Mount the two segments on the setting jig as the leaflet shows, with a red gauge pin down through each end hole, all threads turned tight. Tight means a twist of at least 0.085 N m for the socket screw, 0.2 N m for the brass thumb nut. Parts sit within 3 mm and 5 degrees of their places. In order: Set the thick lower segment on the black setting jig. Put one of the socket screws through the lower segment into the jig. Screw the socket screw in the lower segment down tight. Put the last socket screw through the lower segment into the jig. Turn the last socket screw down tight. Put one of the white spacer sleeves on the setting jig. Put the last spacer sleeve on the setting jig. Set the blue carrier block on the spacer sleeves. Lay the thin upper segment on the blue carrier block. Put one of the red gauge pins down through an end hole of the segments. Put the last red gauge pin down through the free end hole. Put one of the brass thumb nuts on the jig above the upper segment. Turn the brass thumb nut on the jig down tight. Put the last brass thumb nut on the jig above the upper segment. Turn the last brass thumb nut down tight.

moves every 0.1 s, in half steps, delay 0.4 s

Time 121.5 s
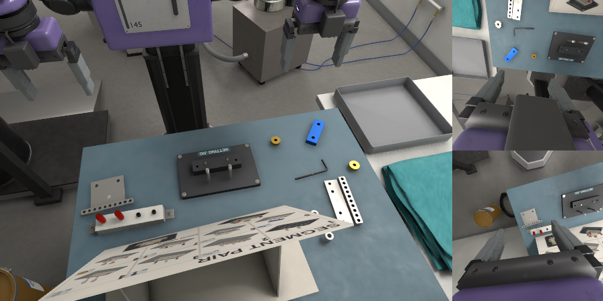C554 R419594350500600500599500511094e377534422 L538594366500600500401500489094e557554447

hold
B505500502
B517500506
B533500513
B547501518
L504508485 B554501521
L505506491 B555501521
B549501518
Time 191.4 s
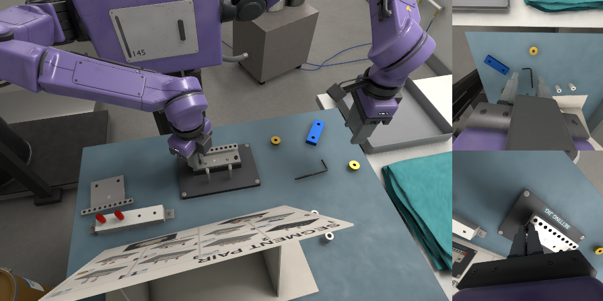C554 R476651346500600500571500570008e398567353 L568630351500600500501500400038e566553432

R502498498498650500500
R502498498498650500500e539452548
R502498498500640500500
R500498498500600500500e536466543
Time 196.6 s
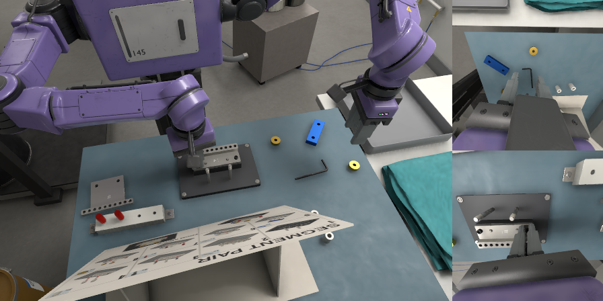C554 R477651345500600500400500496008e393593346 L568630350500600500501500400038e566553432

R502500502502636500500
R504500501502636500500e510454511
R504500501502636500500
R504500501500638500500e515452516
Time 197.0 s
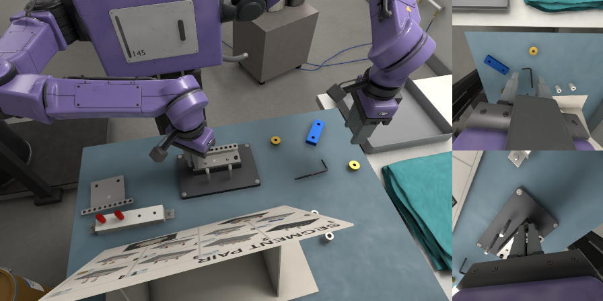C554 R476651345500600500423500563008e393584347 L568630351500600500501500400038e566553432

R504500501500638500500
R504500499500638500500e520450521
R504500499500638500500
R504500499500638500500e520450525
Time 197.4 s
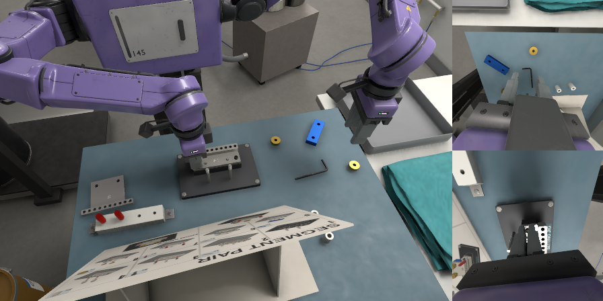C554 R476651346500600500504500600008e395576349 L568630351500600500501500400038e566553431

R504500499500636500500
R504500497500636500500e523452531
R504500497500632500500
R504500497500612500500e523462529
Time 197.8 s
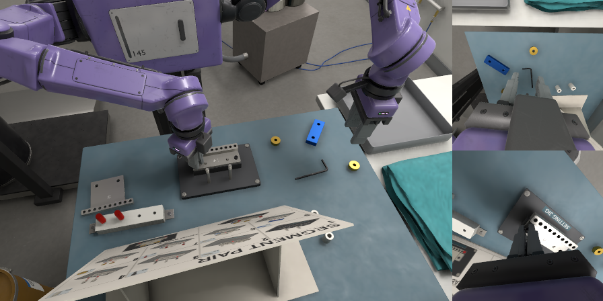C554 R476651346500600500576500565008e398566354 L568630351500600500501500400038e566553432

R502500498498584500500
R502500498498548498500
hold
R502500498500506500500
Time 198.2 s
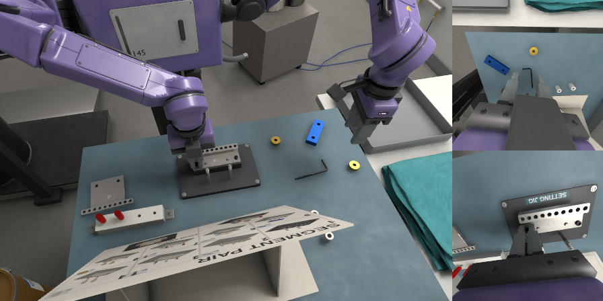C554 R476651346500600501600500493008e403558359 L568630351500600500501500400038e566553432

hold
hold
R502500498500528500500
R502500498500558500500e513482518
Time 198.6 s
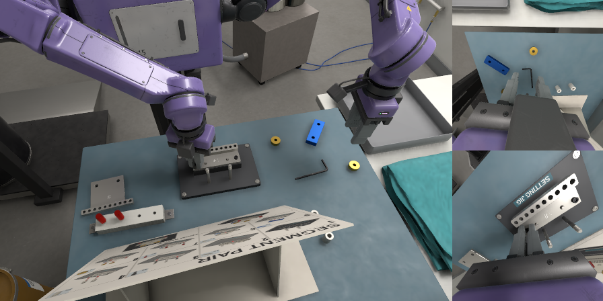C554 R477651346500600500596500472008e404556361 L568630351500600500501500400038e566553432

R502500498500582500500
R502500500500588500500
R502500500500588500500e525474530
R504500501500584500500
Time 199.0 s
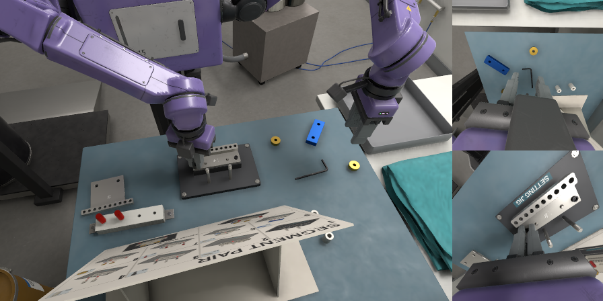C554 R476651346500600501593500464009e405555362 L568630351500600500501500400038e566553432

R504500501500566500500
R504500501498544500500
R504500499498522500500
hold
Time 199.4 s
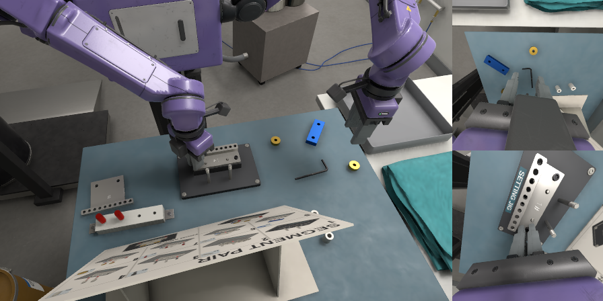C554 R476651345500600501557500418008e409550367 L568630351500600500501500400038e566553431

hold
R502500500500500498500
hold
hold
